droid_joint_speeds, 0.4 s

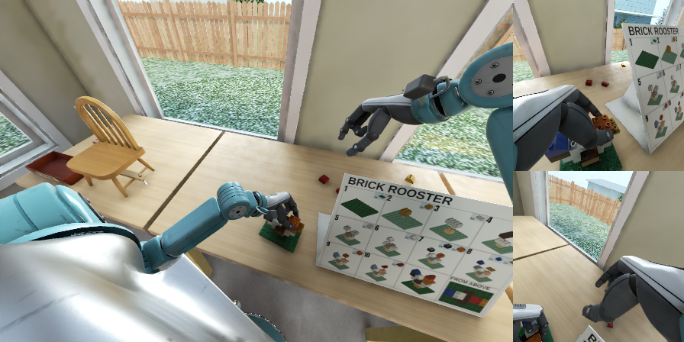R joints 82 5 -44 85 62 -87 34, 540 66 346, -21 31 -93, 82 57 0, 27, tips 15 18 125, 16 75 126, 6 43 74. L joints 4 22 -16 132 25 -67 52, 426 103 105, 6 -64 -76, -99 -14 3, 15, tips 17 -25 125, 15 -65 125, 7 -45 63. Torso joints 252. Base. Head 36 46. Camera 155 46 585, 56 41 -72, 59 -81 0

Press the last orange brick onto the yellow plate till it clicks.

[0.00, 0.01, 0.00, 0.01, 0.00, 0.00, 0.01, 0.72, 0.000, 0.000, 0.000, 0.000, 0.000, 0.000, 0.000, 0.000, 0.000, 0.05, -0.02, -0.01, 0.06, -0.02, -0.10, 0.04, 0.97, -0.006, 0.074, 0.025, -0.013, -0.071, 0.028, 0.000, 0.000, 0.000, 0.000, 0.000, 0.000, 0.000, 0.00, 0.00]
